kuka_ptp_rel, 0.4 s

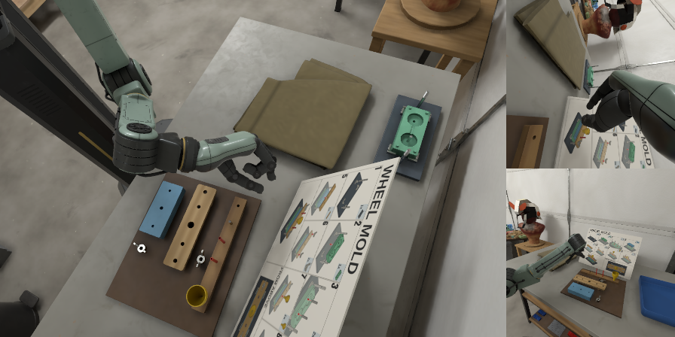R joints 95 15 107 53 -89 -100, 212 -559 109, 23 -63 -74, 97 17 16, 6, tips 20 38 149, 21 74 151, 8 52 90, -13 49 79. Torso joints 588. Base. Camera 120 -783 714, 13 39 -91, 85 -52 -10

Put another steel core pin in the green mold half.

PTP_REL {A1 10.00, A2 2.80, A3 -6.92, A4 6.05, A5 -5.82, A6 -9.10}
GRIP(6.3)
